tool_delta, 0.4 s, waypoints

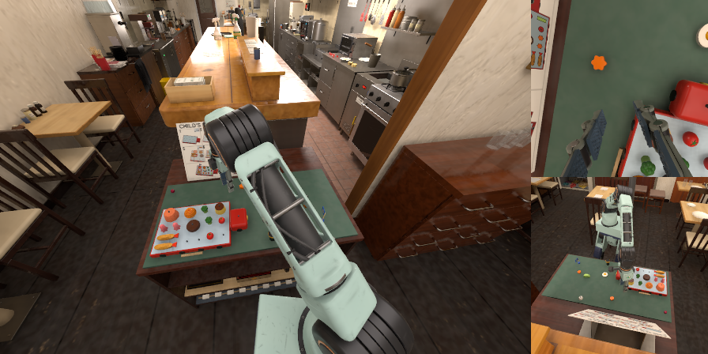R -175 603 546, 0 100 -1, 62 -1 -78, 46. Base. Camera 707, 0 71 70, 100 0 0

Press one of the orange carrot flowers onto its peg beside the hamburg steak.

R574484530500500485500 B500500500
